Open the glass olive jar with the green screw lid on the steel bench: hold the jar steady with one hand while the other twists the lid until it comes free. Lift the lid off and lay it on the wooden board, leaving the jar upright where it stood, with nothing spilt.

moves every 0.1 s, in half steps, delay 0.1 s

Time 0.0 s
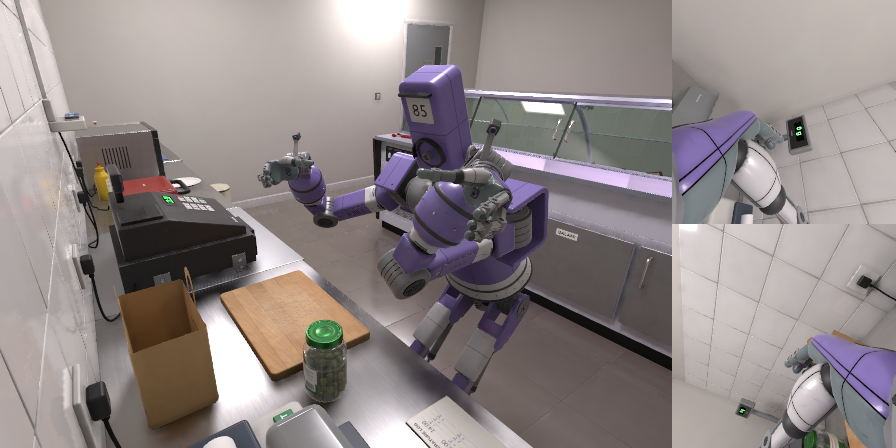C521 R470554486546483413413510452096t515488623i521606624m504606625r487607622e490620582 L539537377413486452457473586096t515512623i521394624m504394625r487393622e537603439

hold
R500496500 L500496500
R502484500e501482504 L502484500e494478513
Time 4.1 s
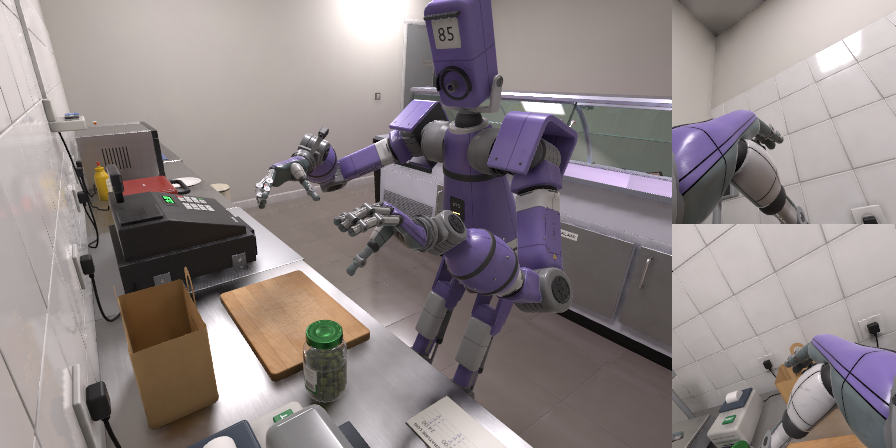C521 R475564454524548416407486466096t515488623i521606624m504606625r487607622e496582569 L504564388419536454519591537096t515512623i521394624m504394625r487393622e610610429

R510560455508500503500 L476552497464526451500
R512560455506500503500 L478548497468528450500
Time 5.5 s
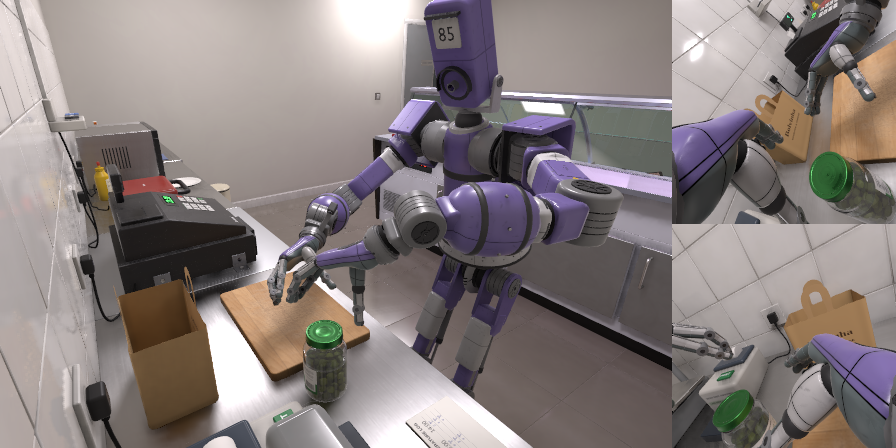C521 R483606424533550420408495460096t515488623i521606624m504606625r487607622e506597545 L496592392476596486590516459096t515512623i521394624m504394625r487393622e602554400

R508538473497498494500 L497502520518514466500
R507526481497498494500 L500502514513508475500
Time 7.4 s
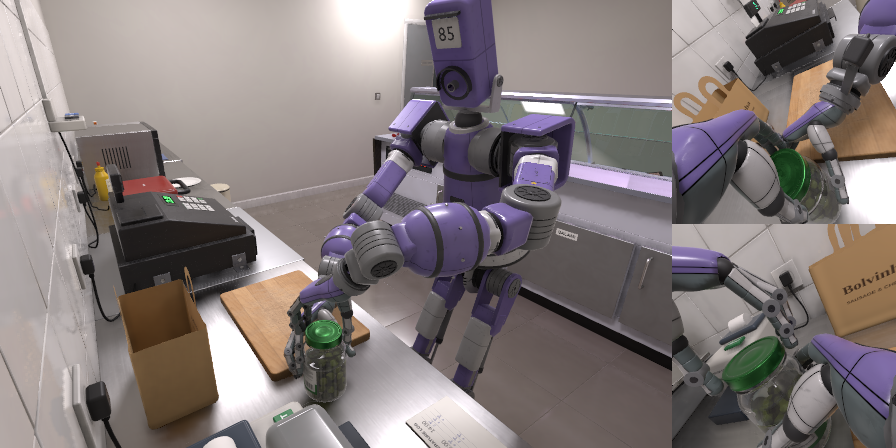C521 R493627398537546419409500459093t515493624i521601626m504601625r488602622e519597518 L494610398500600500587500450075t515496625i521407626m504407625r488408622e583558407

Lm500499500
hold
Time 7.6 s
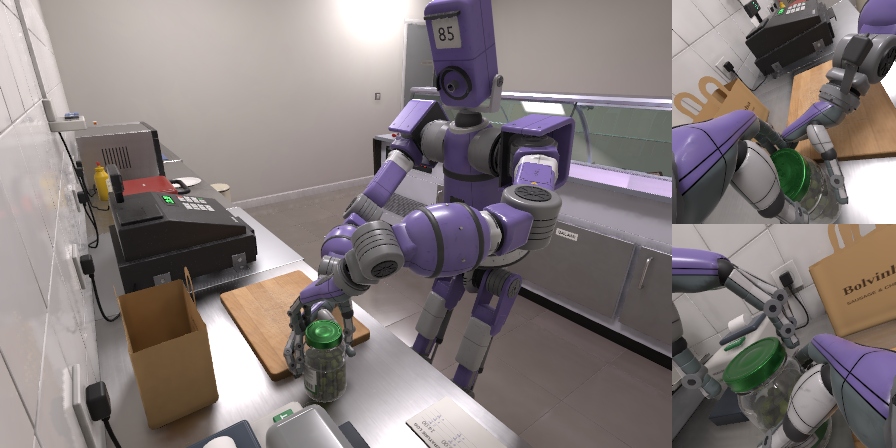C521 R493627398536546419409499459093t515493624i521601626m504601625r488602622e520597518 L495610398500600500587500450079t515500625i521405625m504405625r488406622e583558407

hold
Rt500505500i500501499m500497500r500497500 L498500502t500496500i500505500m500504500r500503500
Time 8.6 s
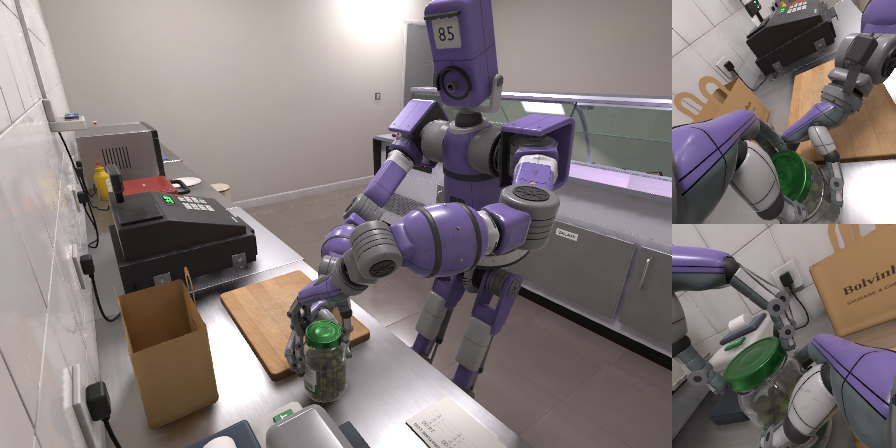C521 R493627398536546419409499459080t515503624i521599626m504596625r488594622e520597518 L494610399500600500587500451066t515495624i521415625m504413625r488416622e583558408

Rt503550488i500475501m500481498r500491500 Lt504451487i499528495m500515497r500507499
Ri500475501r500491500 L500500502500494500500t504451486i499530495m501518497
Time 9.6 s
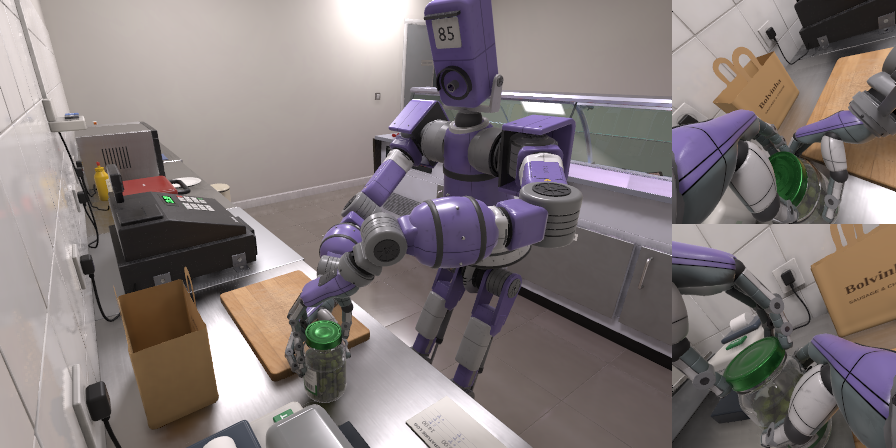C521 R494627398538546420410500457076t515504625i521596626m504596625r488593621e518596518 L493610400500600501600500496061t506492624i524419626m506413625r487417621e591555404

L497500494500414500500
L496500498500416500500t507451485i497530494r501507499
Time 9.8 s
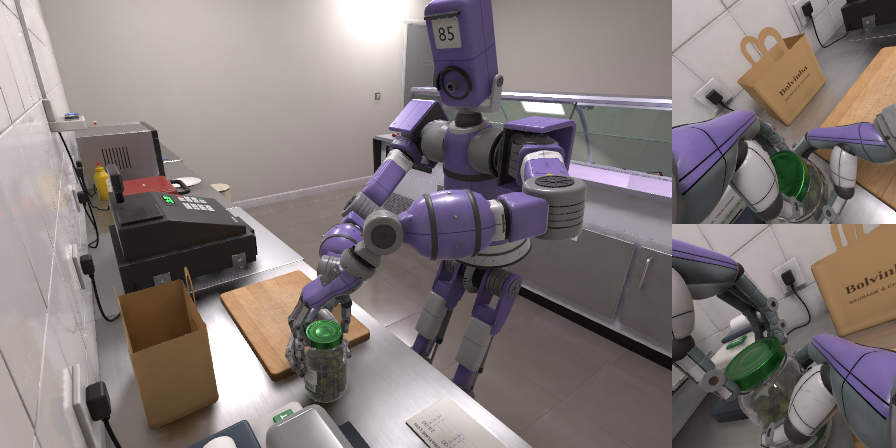C521 R494627398538546420410500457076t515504625i521595626m504595625r487592622e518596518 L493610399500600500597500526061t517491624i523416625m504413625r486419621e591552403

L496500499500418500500t502452486
L496500499498420500500t499453486r502506500e451494524
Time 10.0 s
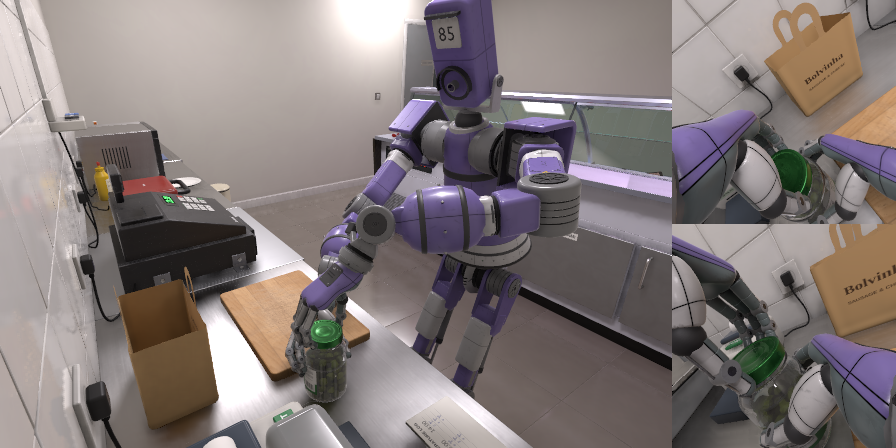C521 R494627398537546420409499458076t515504625i521595626m504595625r487592622e519597518 L493610398500600501584500554060t523490624i521415625m502414625r486421621e588551404

L498500500498418498500
L498500498500420498500t498452486m502516497r502504500
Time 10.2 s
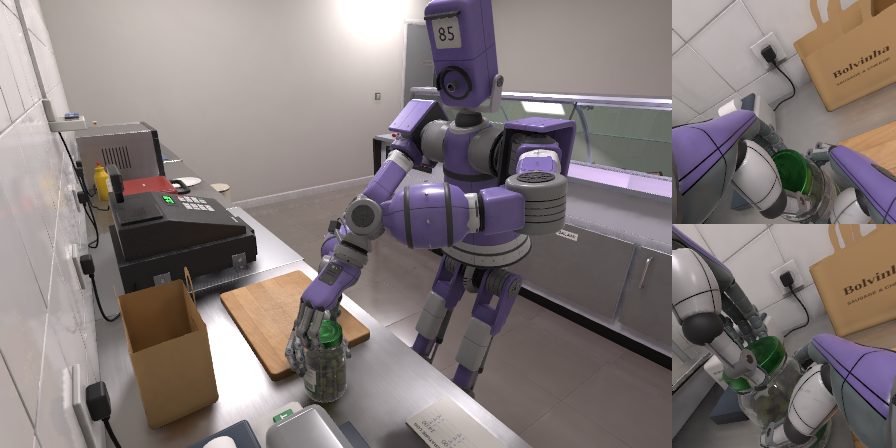C521 R494627398537546419409499458076t515504625i521595626m504595625r487592622e519597518 L492610398499600500565500576060t523490624i521415625m502414625r486421621e583551407

L500502498500420498500
L502502498498420498500t497452486r502503499e434504546
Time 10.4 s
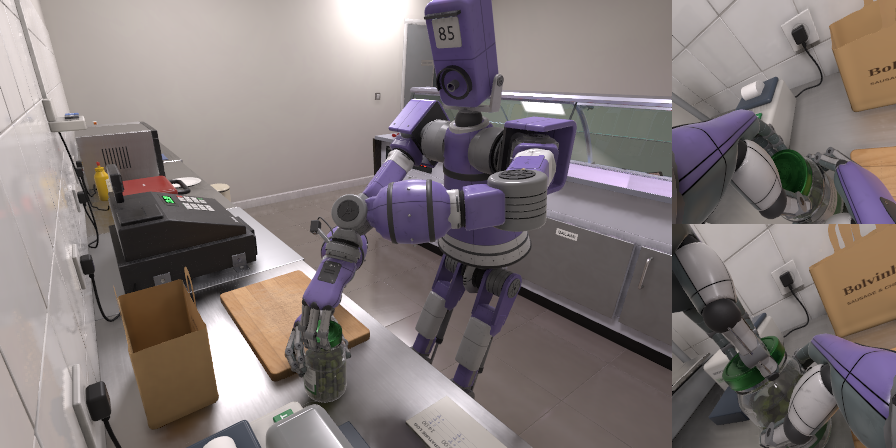C521 R493627398537546419409499458076t516504625i521595626m504595625r487592622e520597518 L492610398499600501540500592060t522490624i521415625m502414625r486421622e577551410

L502502498498422498500
L502502498500422500500t496452485r502507499
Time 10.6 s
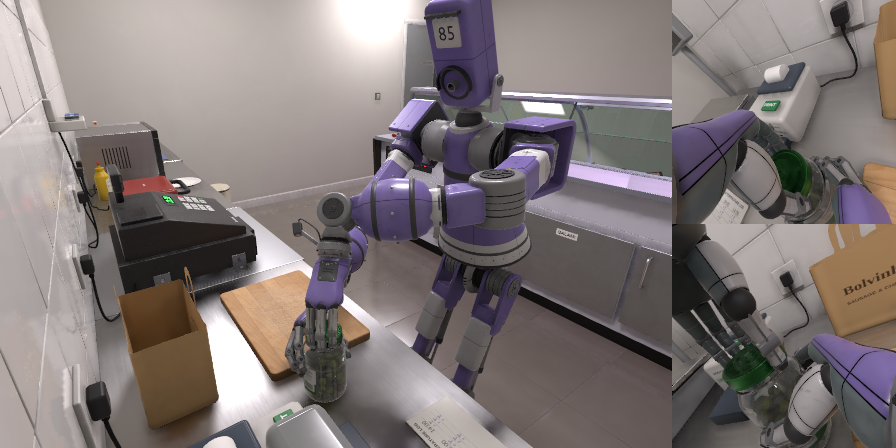C521 R493627398537546419409499458076t516504625i521595626m504595625r487592622e520597518 L492610397500600500511500599061t521490625i521415625m503414625r487421622e570552415

L502502498500422500500
L502502498500430498500
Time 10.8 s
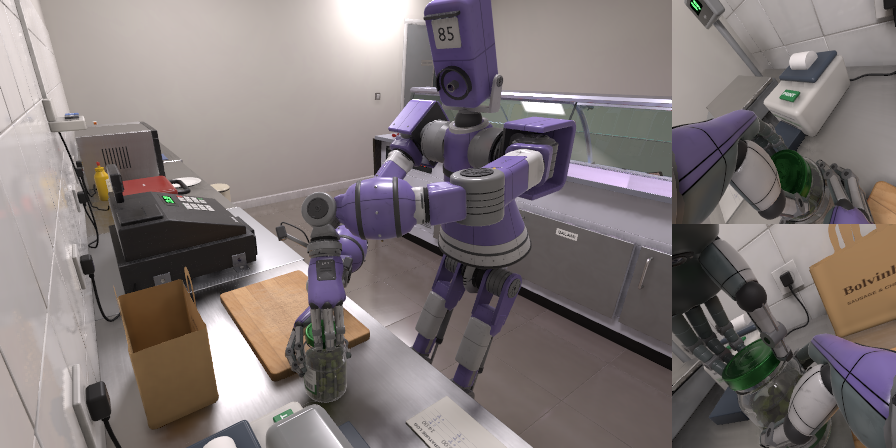C521 R494627398537546419409499458076t516504625i521594626m504595625r487592622e519597518 L492610397499600500483500598061t519491625i521416625m503414625r487420622e563553421

L502502500500442498500
L504502501500454498500
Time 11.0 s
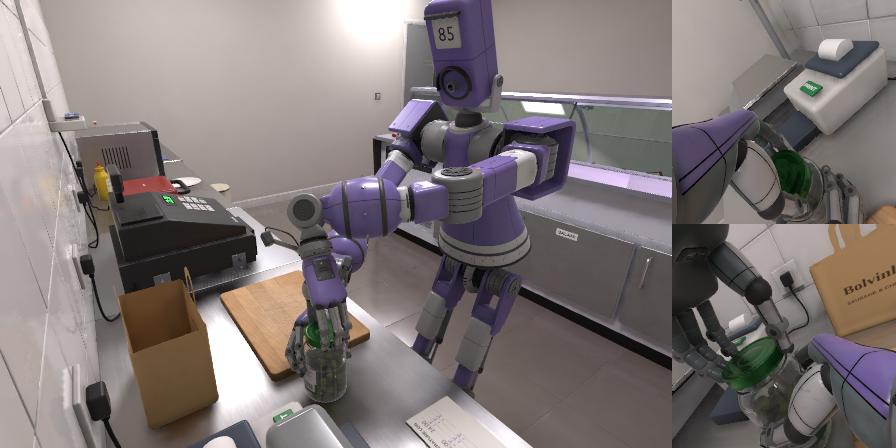C521 R494627398537546419409499458076t516504625i521594626m504595625r487592622e519597518 L492610397499600500457500590061t518491624i521416625m503414625r487420622e556554428

L504502502500470498500t498452486i499530494m502517497e450504594
L504502502500486498500e467502570
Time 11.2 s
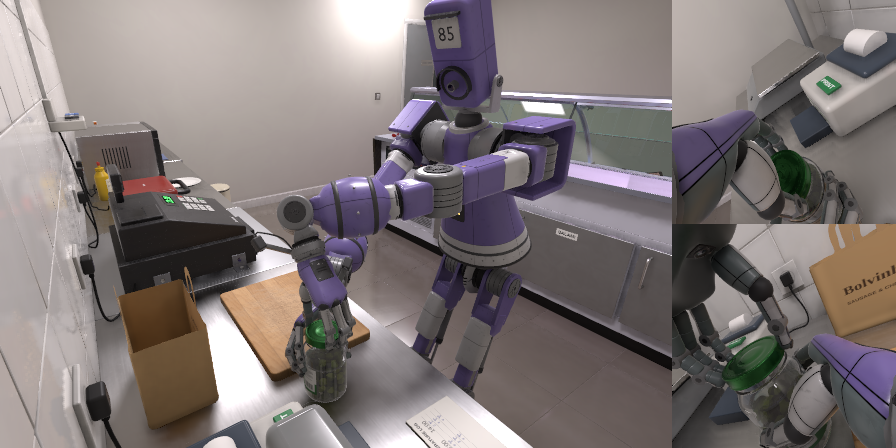C521 R494627398537546419409499458076t516504625i521594627m504595625r487592622e520597518 L492610396499600500442500581061t518491624i521416625m503414625r487420622e550555438

Lt497452485
hold
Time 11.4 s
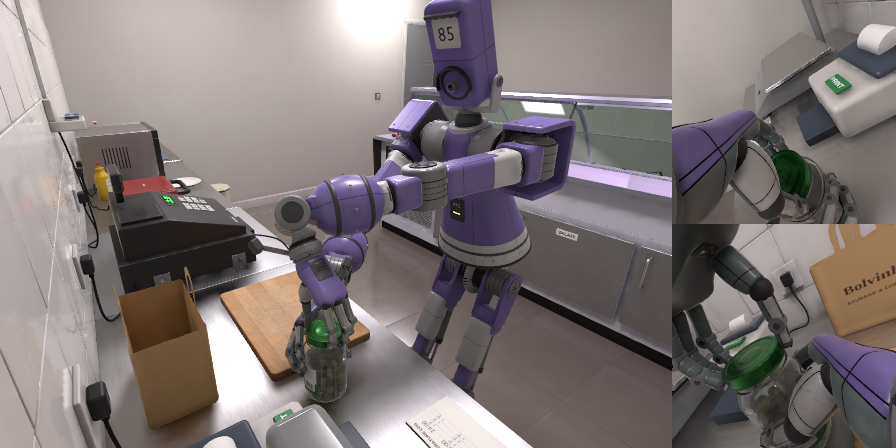C521 R494627398537546419409499458076t515504625i521594627m504595625r487592622e520598518 L492609397500600500437500577061t518491624i522416625m504414625r487420622e546555446

hold
L500500500500500500500
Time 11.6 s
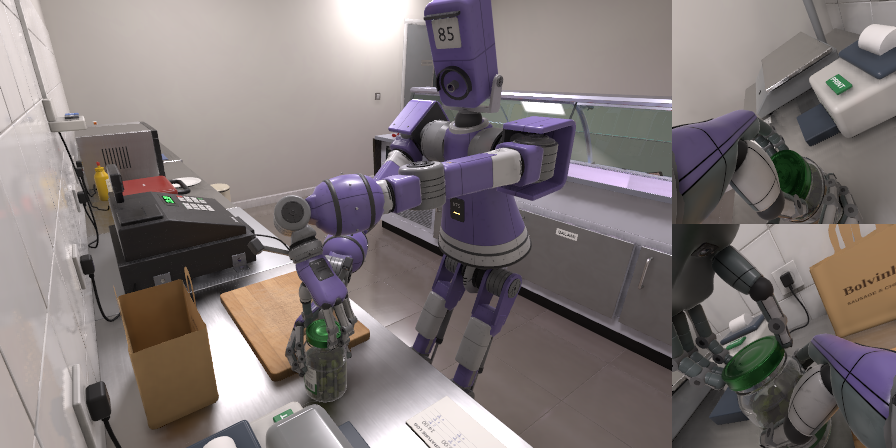C521 R494627398536546419409499458076t515504625i521594627m504595625r487592622e520598518 L492609396500600500437500577061t517491624i522416625m504414625r487420622e546555446

hold
Rt502551488i500480501m500482499
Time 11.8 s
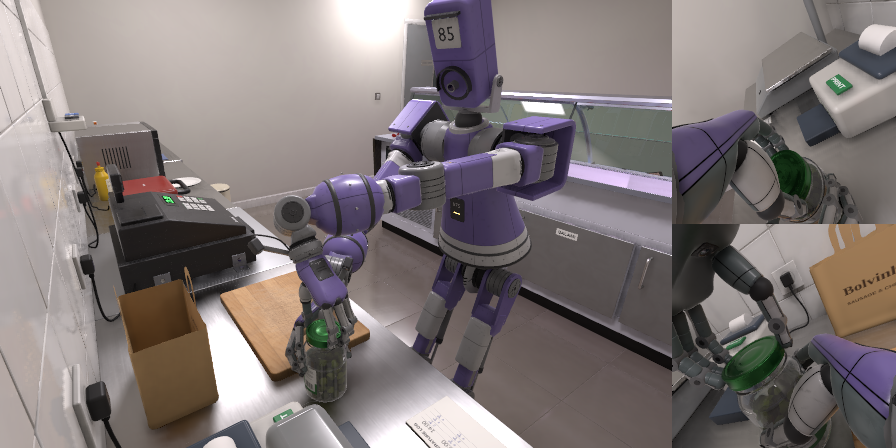C521 R494627398536546419409499458076t516504625i521594627m504595625r487592622e520598518 L492609396499600499436500577061t517491624i522416625m504414625r487420622e546555447

hold
Lt498453487i498528495m501516497r502507499
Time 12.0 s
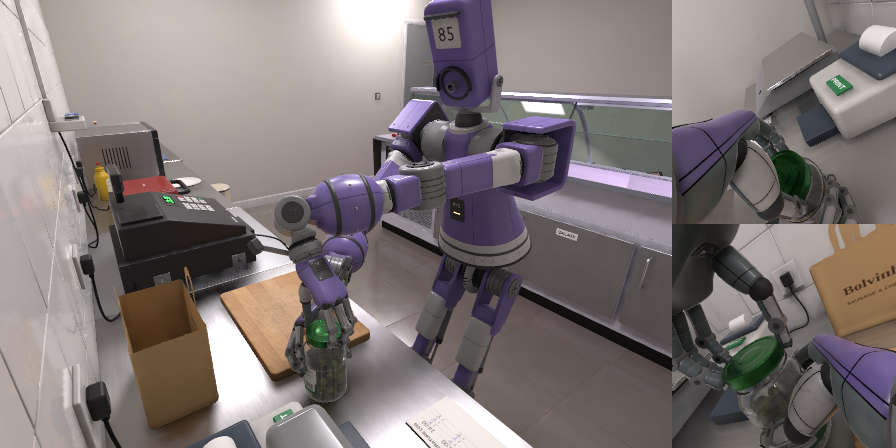C521 R494627398536546419409499459076t516504625i521594627m504595625r487592622e520598518 L492609396499600499436500577061t517491624i522417625m504414625r487420622e546555447

Lt497476497i498513499m501508499r501503500
L502502502502502498500t500501500i499500500m500500501r499500500
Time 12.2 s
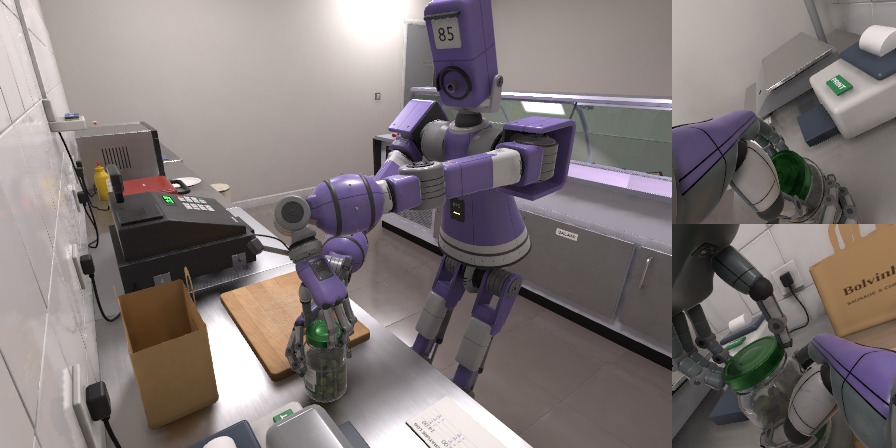C521 R494627398536546419409499459076t516503625i521594627m504594625r487592622e520598518 L492609396499600499436500577061t517491624i523417625m504414625r487420622e546555447

Li500499500m500499500r500499500e506498487
L501502504502504498500t500501500i500498500m500498500r500498500
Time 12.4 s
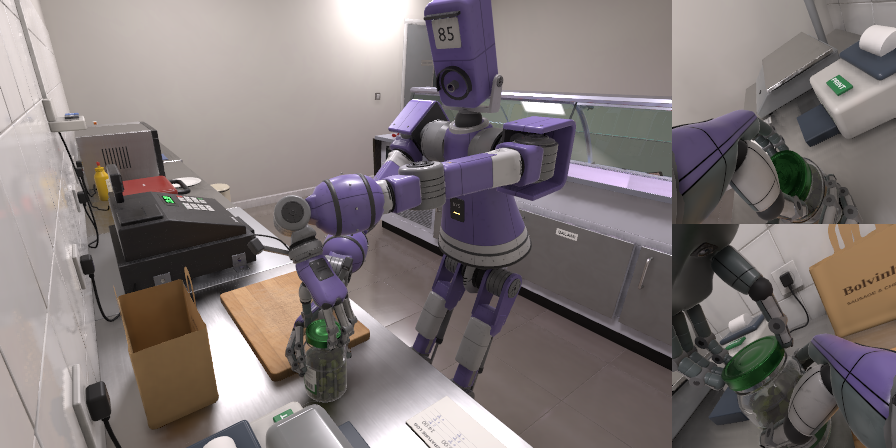C521 R494627398536546419409499459076t515503625i521594627m504594625r487592622e520598518 L492609396499600499436500577063t517493625i523416626m504413626r487419622e546555447

L500502502502512498500t499501500i500498500m500498500r500497500
L498502502502522498500t499502500i500498500m500497500r500496500
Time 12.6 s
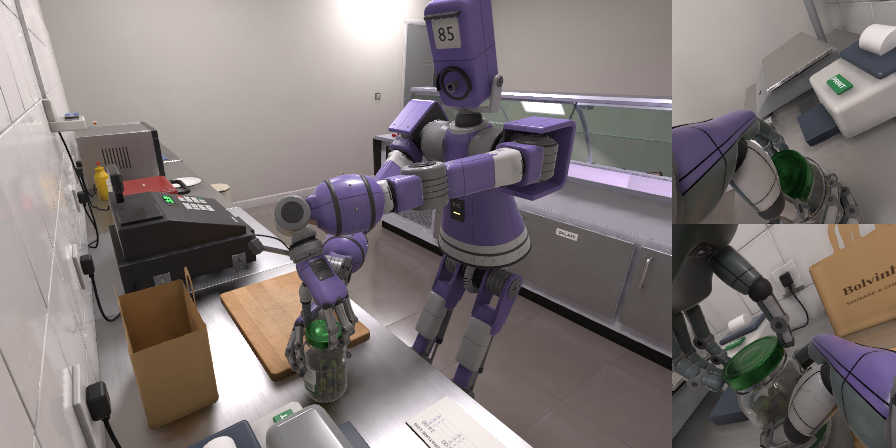C521 R493627398536546419409499459076t516504625i521594626m504595625r487592622e520598518 L492610397500600499437500578067t518494624i523414625m504412626r487418622e547554444

L498502500502538500500t498509499i499492500m500492500r500491500
L500500502502556500500i499489500m500490500r500489500
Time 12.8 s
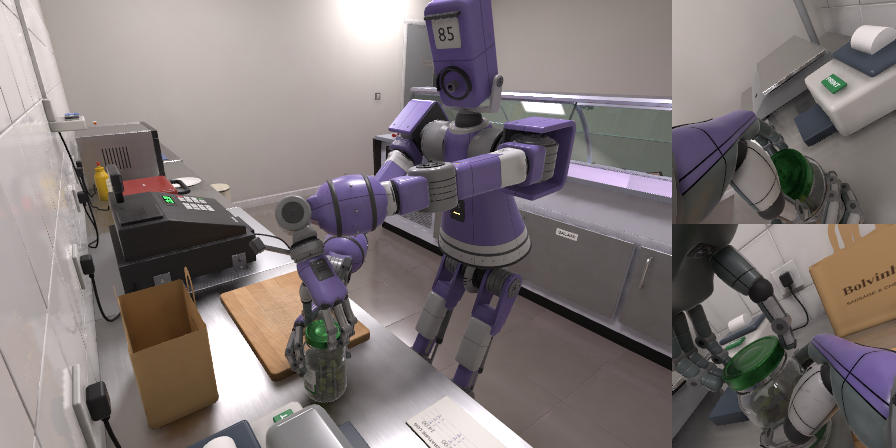C521 R493627398536546419409499459076t516504625i521594626m504595625r487592622e520598518 L492610397501600500443501582069t517495624i523412625m504410626r487416622e550553437

L502500502502568500500t499504500i499492500m500494500
Rt501551488r501492500 L499500504502582500500i499499500m500500499
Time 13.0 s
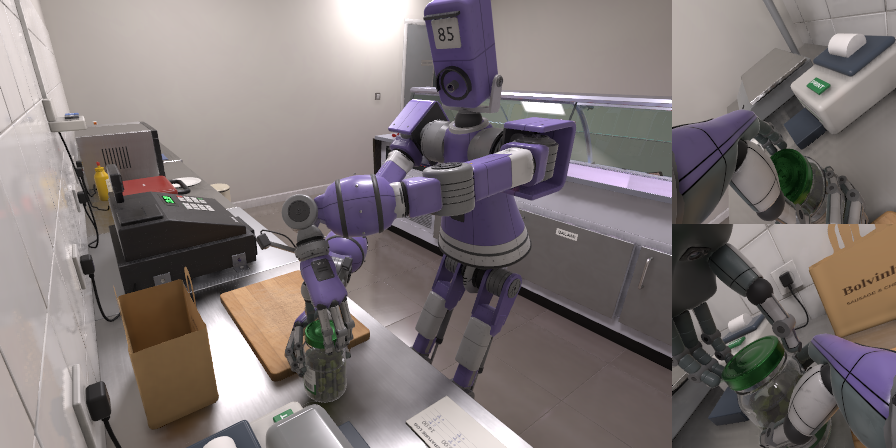C521 R493627398536546419409499459076t516504625i521594626m504595625r487592622e520598518 L492610397501600500461500592082t516502624i522405626m504404626r487409622e557551428

L499500504502596502500t500498501i499504500m500503500
L501500506502598502500m500504500r501500500
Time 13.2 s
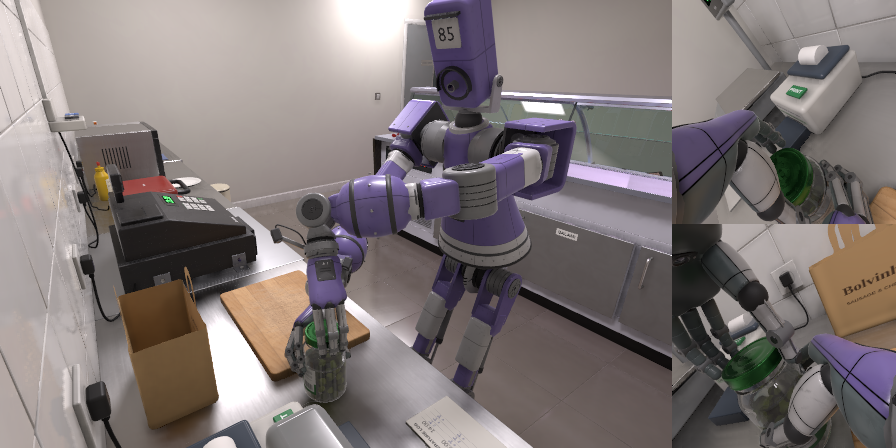C521 R493627398536546419409499459076t516504625i521594626m504595625r487592622e519598518 L492610397501600500489500599085t515503624i522402626m504403626r487405622e564550419

L501500506502600500500e580492446
L499500504502600500500
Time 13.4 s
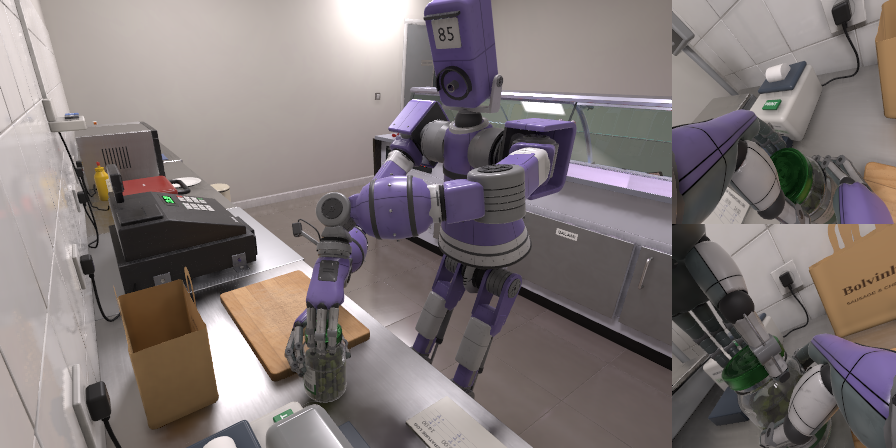C521 R493627398536546419409499459076t515504625i521594626m504595625r487592622e520598518 L492610398500600500526500597081t515501625i521406626m504405626r487405622e573549412

L501500504502600500500
L504502502502598500500e558502473
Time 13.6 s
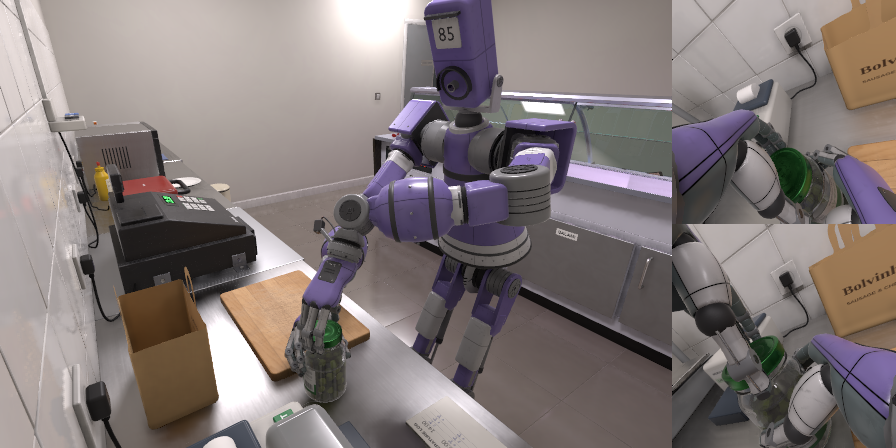C521 R493627398536546419409499459076t515504625i521594626m504595625r487592622e520597518 L492610398501600500559499581080t515501625i521406626m504406626r488405622e581549408

L504500501502596502500
L502498500502588502500
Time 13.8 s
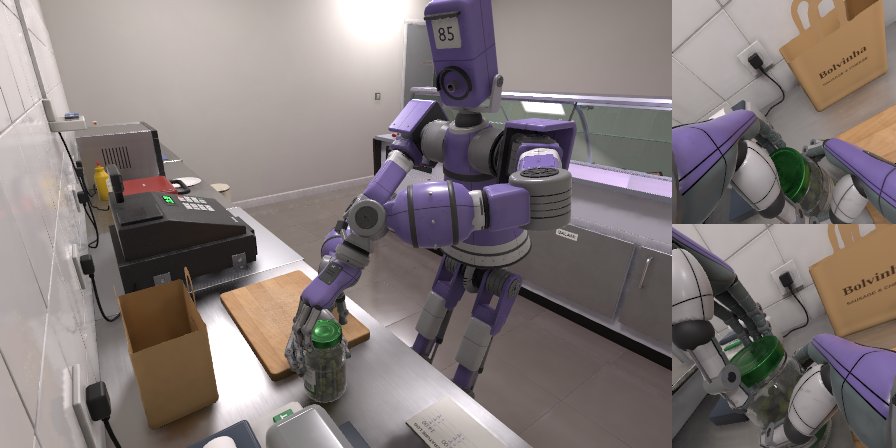C521 R493627398536546419409499459076t515504625i521594626m504595625r487592622e520597518 L493610399501600500584499555080t515501625i521406626m504406626r488405622e587549405

L500500498502580502500
L500500498502576502500
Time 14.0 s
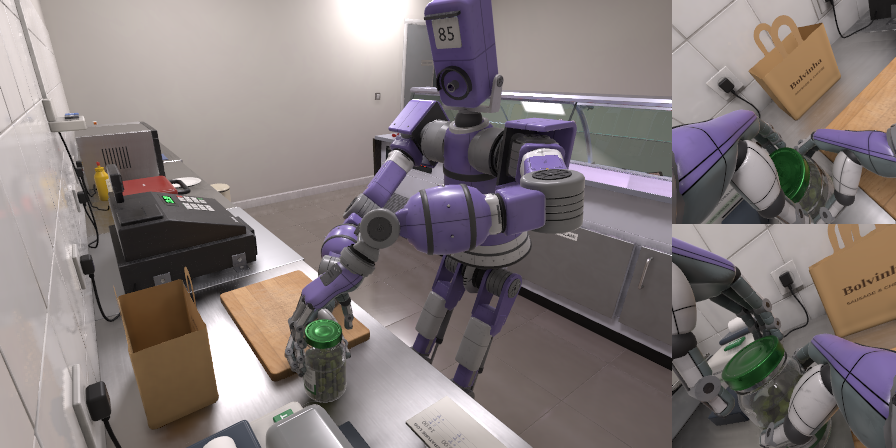C521 R493627398536546419409499459076t515504625i521594626m504595625r487592622e520597518 L493610399501600500597499524080t515501625i521406626m504406626r488405622e591550403

L502502498502574500500
L502500500500564500500
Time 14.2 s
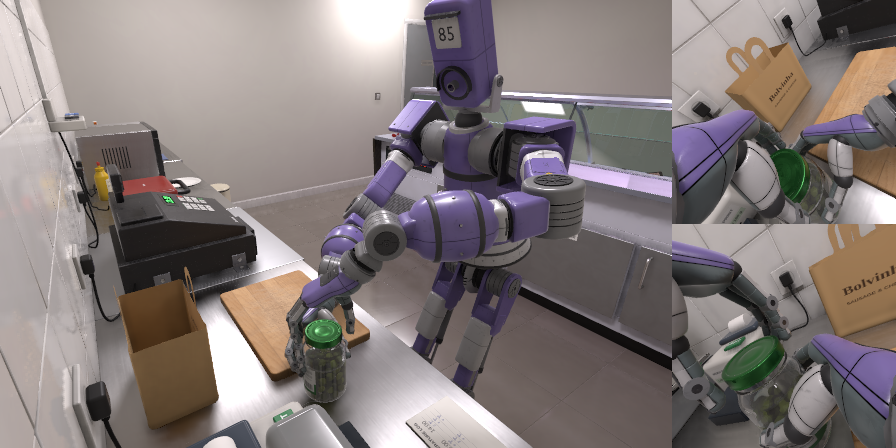C521 R493627398536546419409499459076t515504625i521594626m504595625r487592622e520597518 L494610399501600500600499496080t515501625i521406626m504406626r488405622e591553404

L500500500500550502500
L500500500500530502500
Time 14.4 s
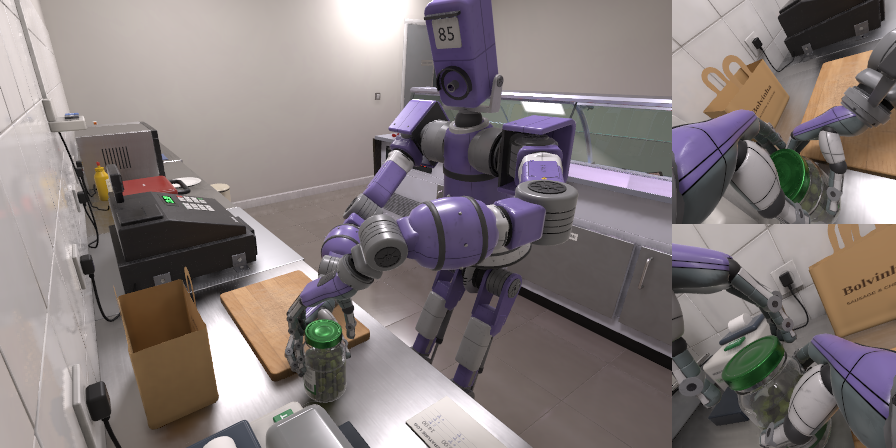C521 R493627398536546419409500459076t515504625i521594626m504595625r487592622e520597518 L494610399501600501596499472080t515501625i521406626m504406626r488405622e588556405

Rt500551488m501482499
hold
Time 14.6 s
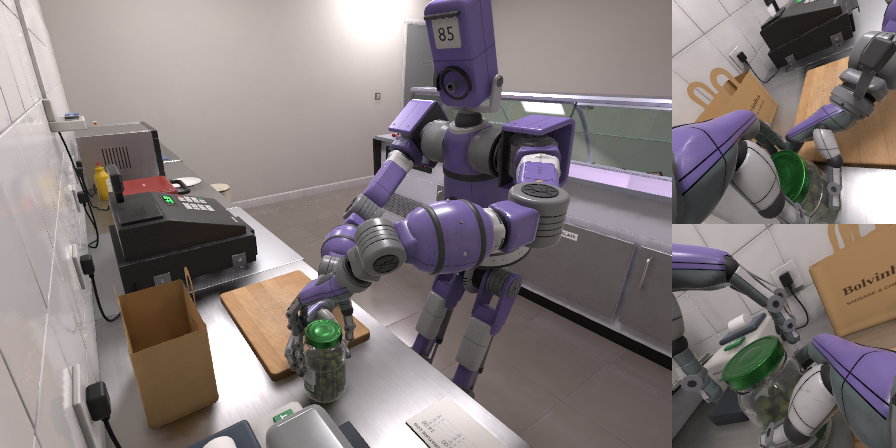C521 R493627398536546419409499459076t515504625i521594626m504595625r487592622e520597518 L494610399500600501592500460080t515501625i521406626m504406626r488405622e586557406

hold
Lt500496500i500504500m500505500r500504500
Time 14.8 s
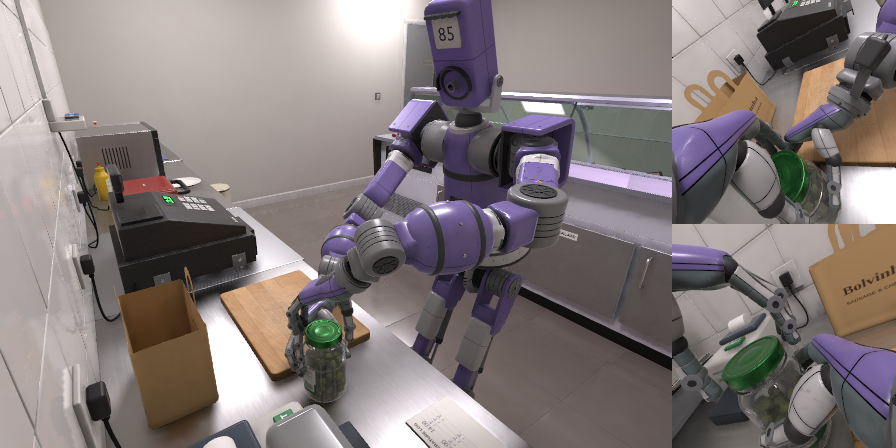C521 R493627398536546419409500459076t515504625i521594626m504595625r487592622e520597518 L494610399500600501591500459080t515501625i521406626m504406626r488405622e585557406

hold
Li500504500m500505500r500504500
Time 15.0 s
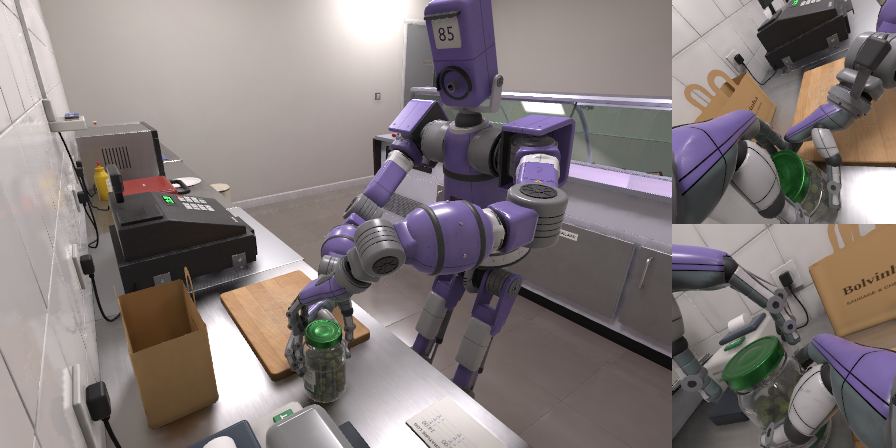C521 R493627398536546419409500459076t515504625i521594626m504595625r487592622e520597518 L494610399500600500591500459077t516500625i521407626m504408626r488406622e585557406

Lt499497500i500504500m500505500r500504500
Lt499497500i500504500m500505500r500504500
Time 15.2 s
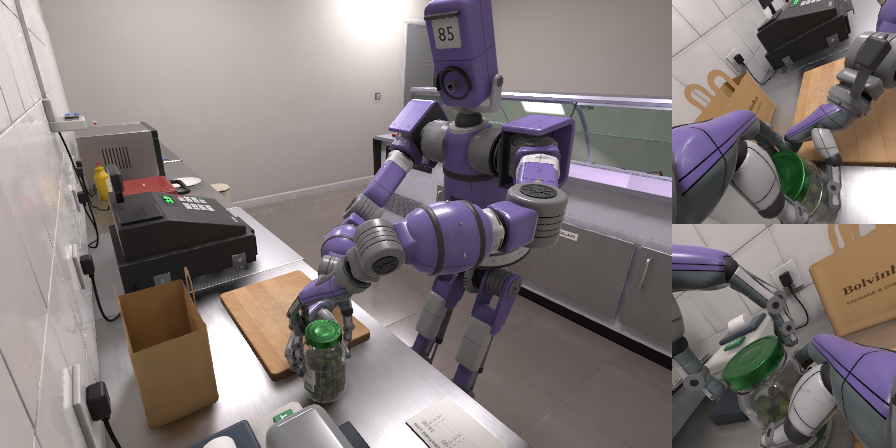C521 R493627398536546419409500459076t515504625i521594626m504595625r488592622e519597518 L494610399500600500591500459071t516497625i521410626m504411626r488409622e585557406

L500500498t500497500i500504500m500499500r500504500
Lt500497500i500504500r500504500
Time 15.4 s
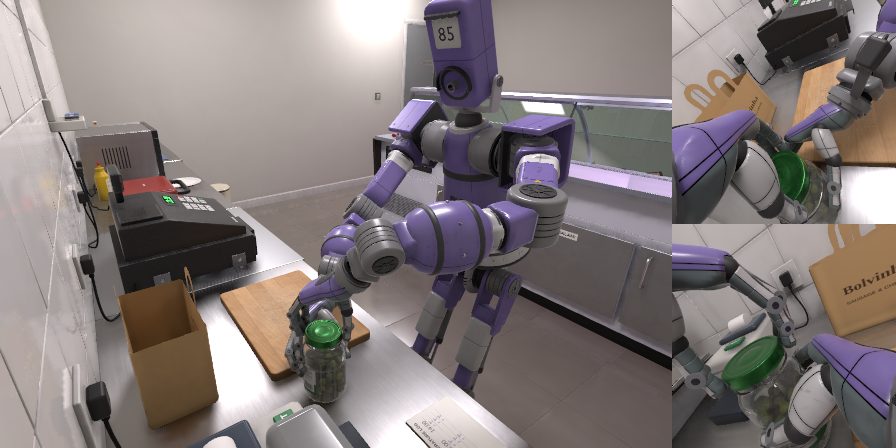C521 R493627398536546419409500459076t515504625i521594626m504595625r488592622e519597518 L494610399500600500591500459068t515495625i521413626m504413626r488412622e585557406

L502500500500498500500i500499500r500504500
L500500500500494500500i500502500m500502500r500503500
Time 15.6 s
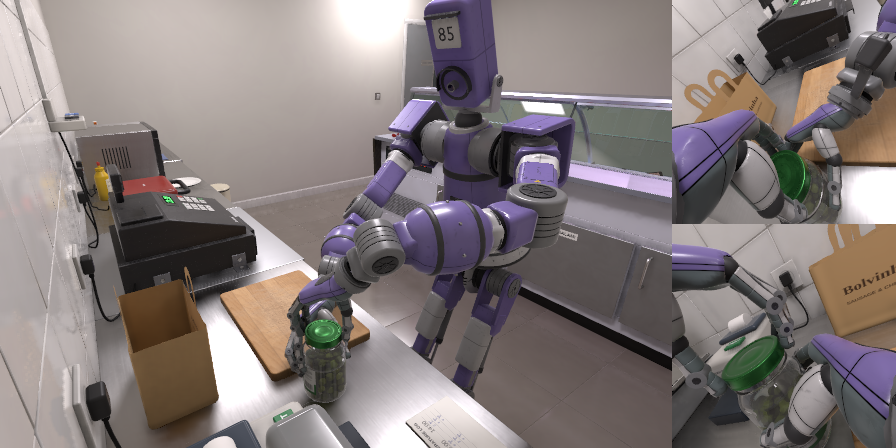C521 R493627398537546419409500459076t515504625i521594626m504595625r488592622e519597518 L494610399500600500591500459067t515494625i521414626m504411626r488415622e585557406

L500500500500486500500t501490500i500507500m500505499
L498500500500468500500t501482499i500512499m500507499r500502500e520482488
